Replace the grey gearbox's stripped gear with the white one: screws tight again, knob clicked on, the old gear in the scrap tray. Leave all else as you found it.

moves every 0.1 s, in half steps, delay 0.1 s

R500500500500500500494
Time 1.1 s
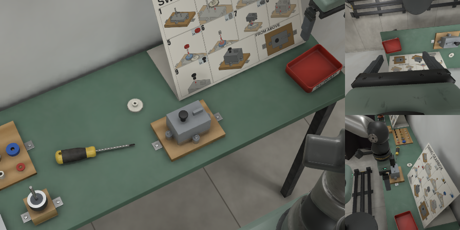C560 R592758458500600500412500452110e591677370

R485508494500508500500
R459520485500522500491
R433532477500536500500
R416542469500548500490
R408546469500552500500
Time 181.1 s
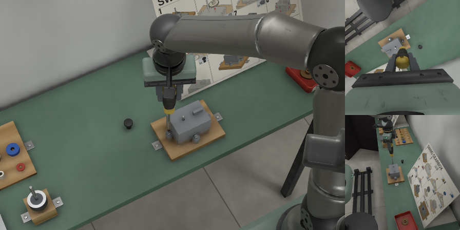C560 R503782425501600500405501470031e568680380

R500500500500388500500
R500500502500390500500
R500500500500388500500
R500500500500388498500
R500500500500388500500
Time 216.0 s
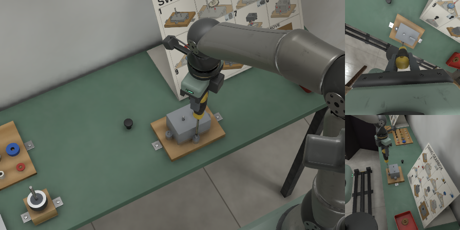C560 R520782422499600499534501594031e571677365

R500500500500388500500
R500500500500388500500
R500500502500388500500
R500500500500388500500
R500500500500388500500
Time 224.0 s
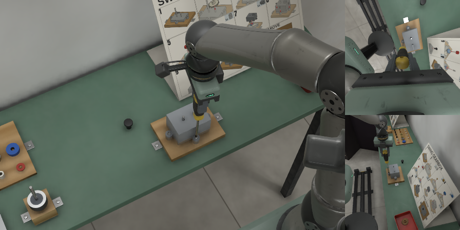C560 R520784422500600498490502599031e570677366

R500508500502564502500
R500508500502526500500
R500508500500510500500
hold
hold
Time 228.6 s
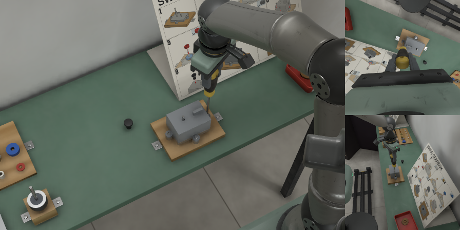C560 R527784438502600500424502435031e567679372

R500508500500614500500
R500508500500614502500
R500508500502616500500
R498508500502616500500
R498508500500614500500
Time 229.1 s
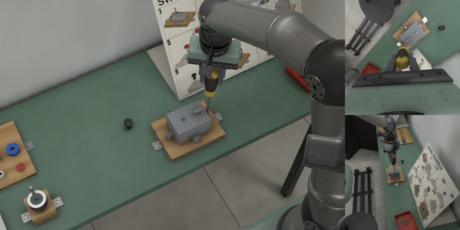C560 R527784438502600498407502537031e565679372

R500508500500614500500
R500508500502616500500
R500508500502616500500
R500508500500616500500
R500508500500616500500
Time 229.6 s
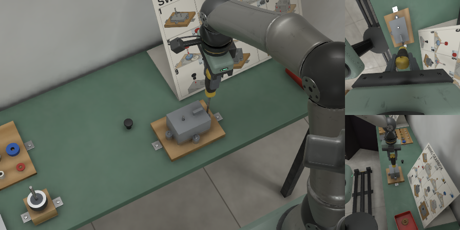C560 R527784438499600498490502599031e564679371

R500508500502614500500
R500508500502606500500
R500508500500566500500
R500508500500524500500
hold
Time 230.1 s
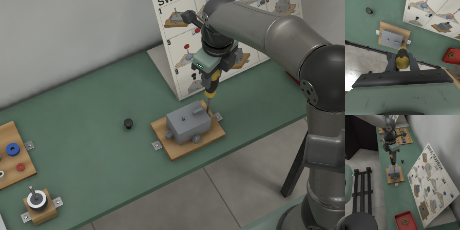C560 R527784438498600499567502574031e564679370

hold
R500496500502500500504
R500486500500492500500
R500486500500452500500
R500494500500410500500
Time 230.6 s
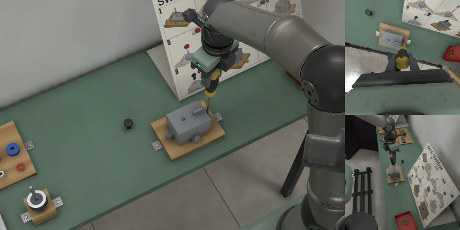C560 R527782438498600499562502579031e565679369

R498498500500392500500
R500498500500390500500
R500500500500390500500
R500500500500388500500
R500500500500388500500
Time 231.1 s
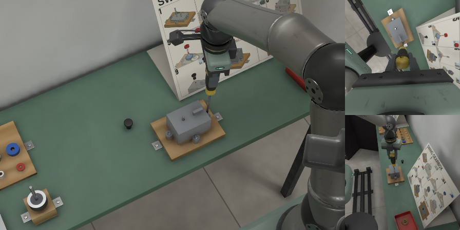C560 R527782438500600498465502594031e566679370

R500500500500388500500
R500500500500388500500
R500500500500388500500
R502500500500388498500
R500500500500388498500
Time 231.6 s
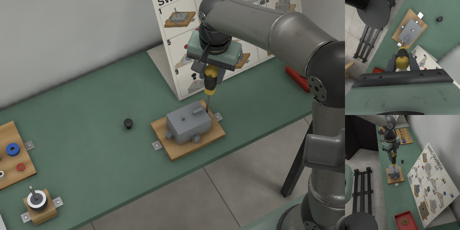C560 R527782438502600499401502514031e567678371

R500500500500388500500
R500500500500388500500
R500500500500388500500
R500500500500388500500
R500498500500388500500
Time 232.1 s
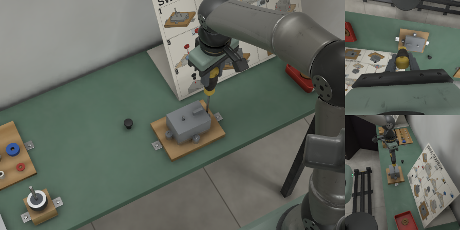C560 R527782438502600501440502420031e569678371

R500498500500388500500
R500500500500388500500
R500500500500388500500
R500500500500388500500
R500502500500394500500
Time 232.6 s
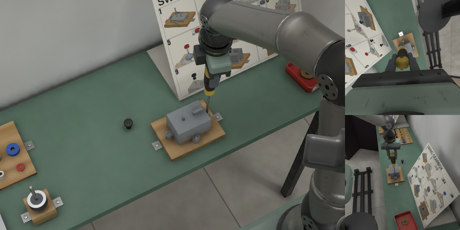C560 R527782438500600502541502409031e571678372

R500512500500436500500
R500520500500486500500
R500514500502544500500
R500508500500590500500
R500508502500610500500
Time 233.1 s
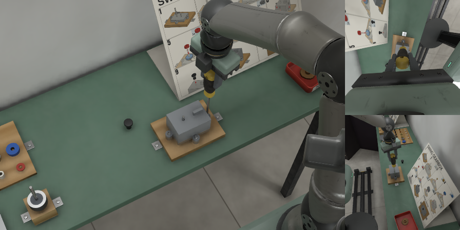C560 R527784438500600502555502416031e570678372

R500508500500614500500
R500508500500614500500
R500508500500614500500
R500508500500616500500
R500508500500616500500
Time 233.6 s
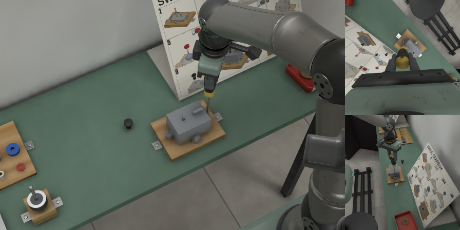C560 R527784438502600501453502412031e568679372

R500508500500614500500
R500508500500614500500
R500508500500614502500
R500508500500614500500e487502496
R500508500500616500500e485502494
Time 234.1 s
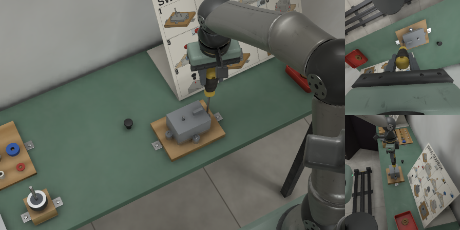C560 R527784438502600499400502498031e566679372

R498508498502616500500
R500508500502616500500
R500508500500614502500
R500508502500614502500
R498508500500614500500
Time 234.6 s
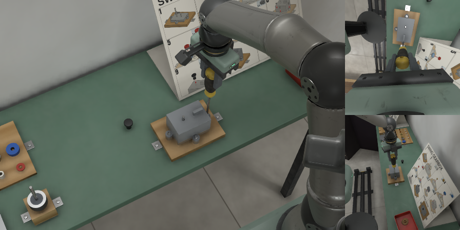C560 R528784438500600498451502587031e564679371

R498508500500616500500
R498508500502614500500
R498508500502614500500
R500508500500608500500
R500508500500568502500
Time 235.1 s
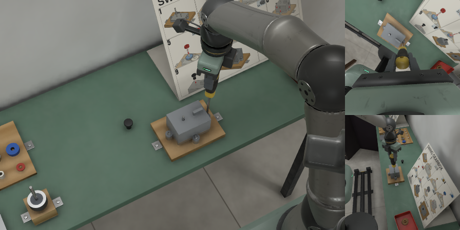C560 R527784438499600499553502585031e563679369

R500508500
hold
R500508500500502500500
hold
hold
R500496500
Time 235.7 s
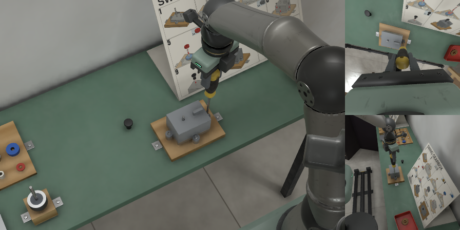C560 R527784438498600499568502573031e563679369

R500488500500494500500
R500486500500454500500
R500492500500410500500
R500498502500392500500
R500498500500388500500
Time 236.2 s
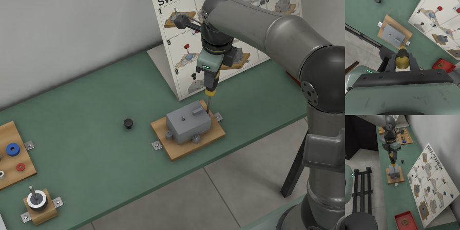C560 R527782438499600498519502598031e564679369

R500500500500388500500
R500500500500388500500
R500500500500388500500
R500500500500388500500
R500500500500388500500
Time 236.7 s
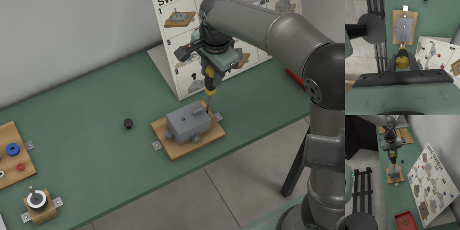C560 R527782438501600499423502563031e566679370

R500500500500390500500
R500500500500390500500
R500500500500388500500
R500500500500388498500
R500500500500388498500
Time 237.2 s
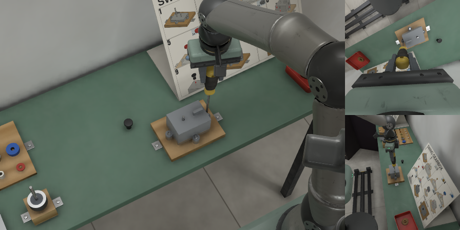C560 R527782438502600500407502463031e567678371

R500500500500388500500
R500500500500388500500
R500500500500388500500
R500500500500388500500
R500498500500388500500
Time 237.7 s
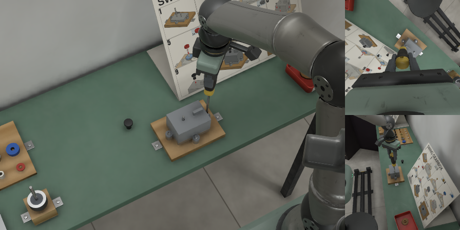C560 R527782438501600502488502401031e569678371

R500498500500388500500
R500500500500388500500
R500502500500396500500
R500512500500434500500
R500520500500486500500
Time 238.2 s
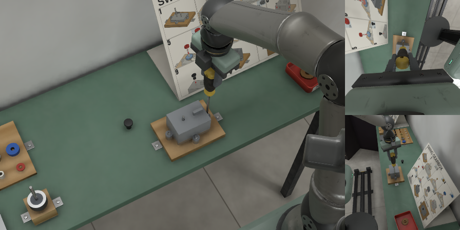C560 R527783438499600502572502430031e570678372

R500514500500544500500
R500508500500590500500
R500508500500610500500
R500508500500614500500
R500508500500614500500
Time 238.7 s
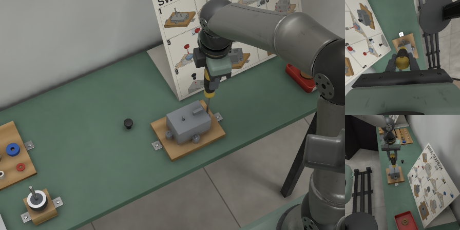C560 R527784438501600502504502400031e569678372

R500508500500614500500
R500508500500614502500e485502496
R500508500500614502500
R498508500500614500500
R500508500500614500500
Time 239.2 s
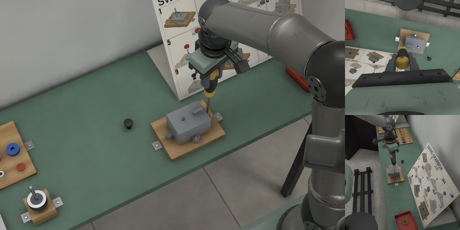C560 R527784438502600500414502448031e566679372

R500508500500614500500
R500508500500616500500
R500508500500616500500
R500508500502614500500
R498508500502614500500
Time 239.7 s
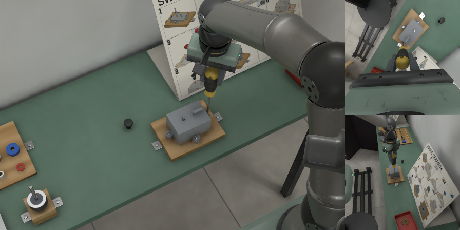C560 R527784438502600498414502551031e564679371

R498508500500614500500
R500508500500614502500
R500508500502614500500
R498508500502614500500
R498508500500616500500
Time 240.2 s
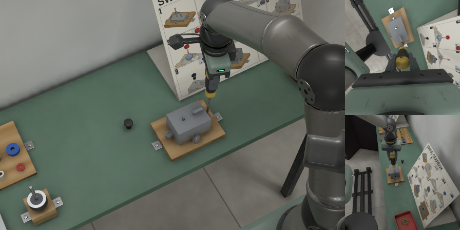C560 R527784438500600498503502600031e563679370

R500508500502614500500
R500508500502606500500
R500508502500568502500
hold
hold
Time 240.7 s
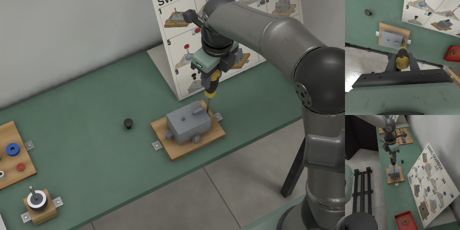C560 R527784438498600499568502573031e562679369

hold
R500496500
R500488500502494500500
R500486498502454500500
R498492498500410500500
R500496502500392500500
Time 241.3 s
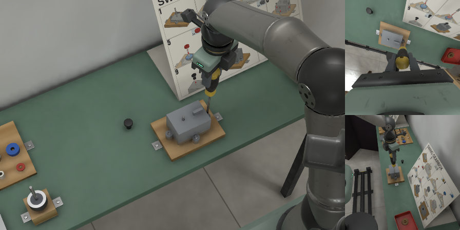C560 R527782438499600499548501587031e564679368

R500500502500388500500
R500500500500388500500
R500500500500388498500
R500498500500388500500
R500500500498388500500
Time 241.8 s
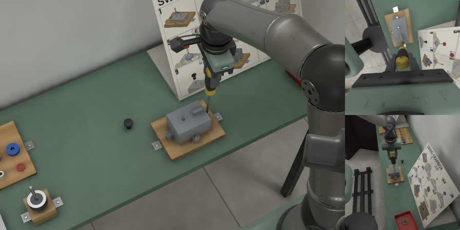C560 R527782438501600499447502585031e565679370

R502500500500390500500
R500500500500390500500
R500500500500388500500
R500500500500388498500
R500500500500388498500
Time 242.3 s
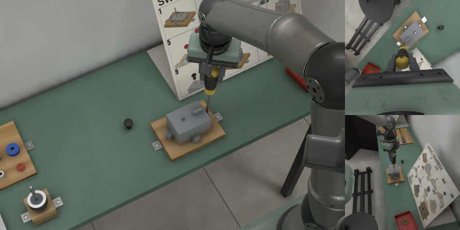C560 R527782438502600500400502494031e566679371

R500500500500388500500
R500500500500388500500
R500500500500388500500
R500500500500388500500
R500500500500386500500
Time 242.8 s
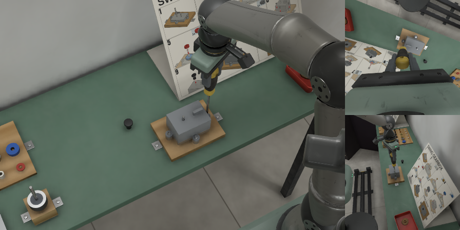C560 R527782438502600502457502410031e568678371

R500500500500388500500
R500500500500388500500
R500500500500388500500
R500502500500396500500
R500510500500436500500
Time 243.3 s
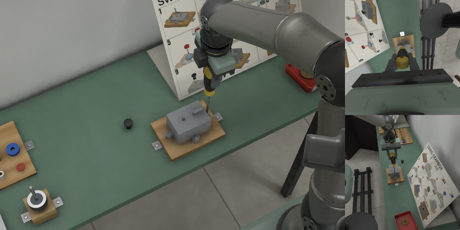C560 R527782438500600502558502419031e570678371

R500518500500486500500e488502504
R500514500500544500500
R500508500500588500500
R500508500500610502500
R500508500500614500500
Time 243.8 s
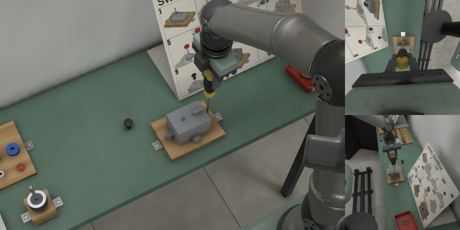C560 R527784438500600502535502406032e568678371

R498508500500614500500
R500508500500614502500
R500508500500614502500
R498508500500614502500
R498508500500614500500
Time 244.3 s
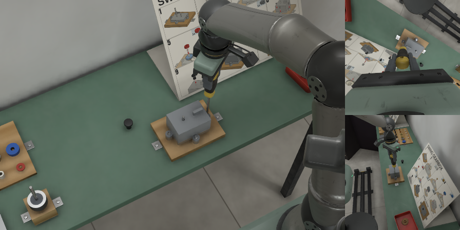C560 R527784438502600501435502424031e566679371

R500508500502614500500
R500508500500614502500
R500508500500614502500
R498508500500614500500
R498508500500614500500
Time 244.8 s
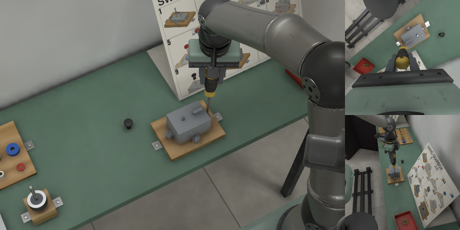C560 R527784438502600499402502521031e564679371

R500508500500614500500
R500508500502614502500
R500508500502614500500e487502492
R500508500500614500500
R498508500500614500500
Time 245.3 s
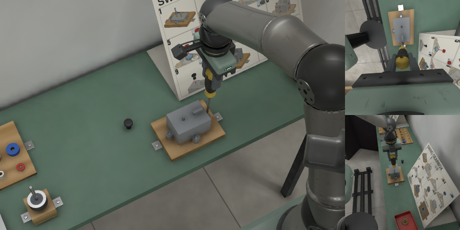C560 R527784438500600498471502596031e562679370

R500508500500614500500
R500508500500616500500
R500508500502608500500
R500508500502566500500
R500508500500524500500
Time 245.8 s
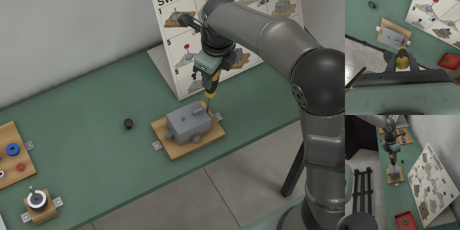C560 R527784438499600499565502576031e560679368

hold
hold
R500496500
R500488500500492500500
R500486500500454500500
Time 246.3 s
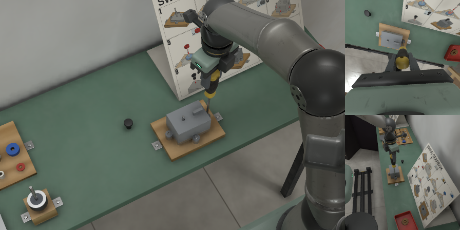C560 R527784438499600499568502573031e561679368

R500492500500410500500
R500498500500392500500
R500500500500388500500
R500500500500388500500
R500498500500388500500
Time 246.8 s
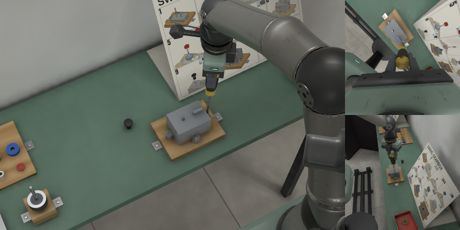C560 R527782438500600498487502599031e563679369

R500498500500388500500
R500500500500388500500
R500500502500388500500
R502500500500388500500
R500500500500390500500
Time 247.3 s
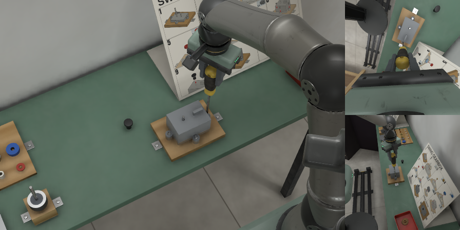C560 R527782438502600499407502536031e565679370

R500500500500388500500
R500500500500388500500
R500500500500388498500
R500500500500388498500
R500500500500388500500
